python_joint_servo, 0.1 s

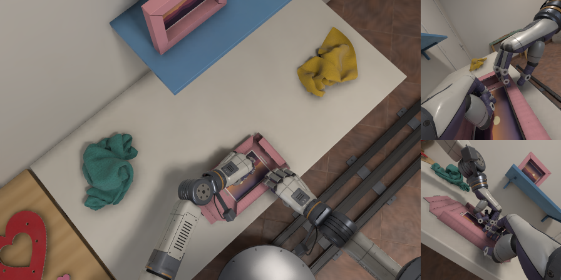R joints -43 10 2 131 4 -22 6, 356 -234 813, 48 2 -87, 87 5 48, 20, tips 15 29 124, 21 64 125, 4 64 124, -12 65 121, -27 67 109. L joints 50 2 -82 65 105 -38 -50, 427 -220 794, -23 -35 -91, -7 94 -35, 0, tips 21 -44 80, 17 -49 125, 6 -44 74, -10 -40 66, -23 -39 60. Torso joints 720. Base. Camera 390 -26 1816, 18 -16 -97, -67 -75 0
right.servo_j([-0.752, 0.178, 0.036, 2.293, 0.062, -0.391, 0.103])
right.gripper.move(0.020)
right.move_thumb(0.015, 0.029, 0.124)
right.move_index(0.021, 0.064, 0.125)
right.move_middle(0.004, 0.064, 0.124)
right.move_ring(-0.012, 0.065, 0.121)
right.move_little(-0.027, 0.067, 0.109)
left.servo_j([0.877, 0.038, -1.438, 1.138, 1.826, -0.666, -0.880])
left.gripper.move(0.000)
left.move_thumb(0.021, -0.044, 0.080)
left.move_index(0.017, -0.049, 0.125)
left.move_middle(0.006, -0.044, 0.074)
left.move_ring(-0.010, -0.040, 0.066)
left.move_little(-0.023, -0.039, 0.060)
torso.move(0.720)
base.move(0.000, 0.000, 0.000)

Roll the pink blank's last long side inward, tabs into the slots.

right.servo_j([-0.729, 0.186, 0.032, 2.253, 0.072, -0.398, 0.106])
right.gripper.move(0.023)
right.move_index(0.021, 0.063, 0.125)
right.move_middle(0.003, 0.070, 0.128)
left.servo_j([0.866, 0.016, -1.438, 1.092, 1.832, -0.677, -0.906])
left.move_index(0.016, -0.055, 0.126)
left.move_little(-0.022, -0.039, 0.061)
torso.move(0.718)
